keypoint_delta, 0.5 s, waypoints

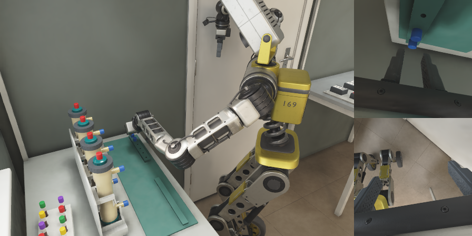R 221 347 1359, 0 100 7, 20 -7 98, 110. L -202 674 1090, -32 71 63, -89 0 -45, 29. Base. Camera 1503, 0 48 88, 100 -1 0

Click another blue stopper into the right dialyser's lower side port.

L501533500500501500500500500 B500500500
